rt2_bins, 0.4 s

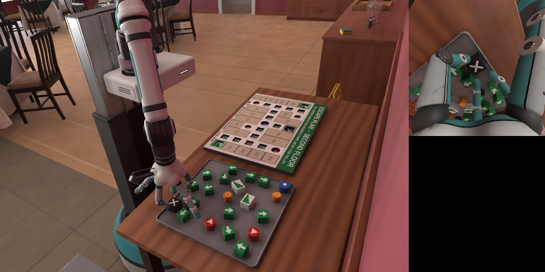R 445 -272 49, 0 0 -100, -13 99 0, 48, tips 0 -34 146, 112 -36 130, 18 25 146, -18 25 146, -112 -37 130. Base. Camera 956 -676 689, -55 63 -55, 78 61 -9

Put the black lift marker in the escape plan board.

0 128 128 127 128 128 128 170 128 127 129 128 128 127 129 130 128 127 130 129 127 127 127 128 128 128
